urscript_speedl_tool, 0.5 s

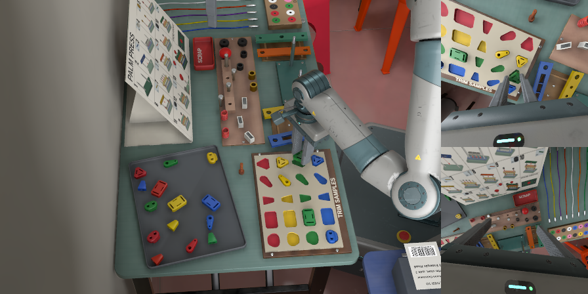R -16 1051 1276, 0 100 0, 32 0 95, 128. L 194 1261 922, 0 100 0, -54 1 84, 30. Camera 2029, -1 80 60, 100 2 0

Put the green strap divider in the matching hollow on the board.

speedl(in_tool([0.000, 0.000, 0.000, 0.00, 0.00, 0.00]), a=5) # right
rq_move(0) # right
speedl(in_tool([0.000, 0.000, 0.013, 0.00, 0.00, -0.01]), a=5) # left
rq_move(203) # left
